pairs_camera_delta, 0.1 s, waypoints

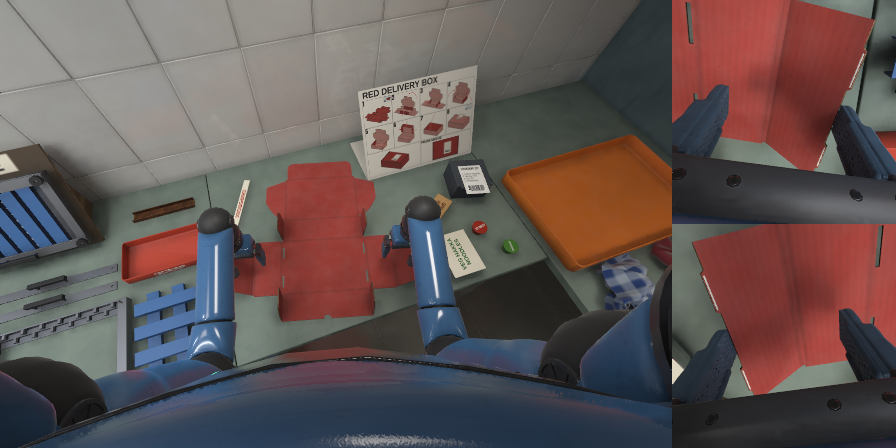R 193 80 899, -3 48 87, -100 5 -6, 94. L -263 108 883, 3 49 87, -100 8 -1, 94. Base. Head -5 61. Camera 889, 0 -49 -87

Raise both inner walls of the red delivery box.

R: position x=+23 y=+11 z=+21 rotation rx=-0.5 ry=-1.2 rz=+1.2 | L: position x=-23 y=+13 z=+19 rotation rx=+0.2 ry=+0.9 rz=-0.4 grip=-1 | base forward=+0 left=+0 turn_left=+0.0 | head pan=-0.2 tilt=+0.0
